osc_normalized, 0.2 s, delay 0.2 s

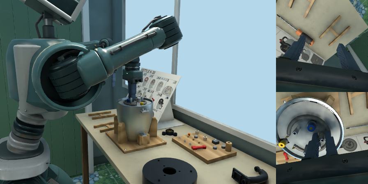R 367 64 970, 0 1 -100, 0 100 1, 15. L 346 333 986, 0 0 -100, -50 87 0, 72. Base. Camera -63 -829 1207, 45 87 -21, 89 -46 1

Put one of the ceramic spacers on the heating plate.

[0.000, 0.000, 0.000, 0.000, 0.000, 0.000, 0.46, 0.000, 0.000, 0.000, 0.000, 0.000, 0.000, -0.31, 0.000, 0.000, 0.000]
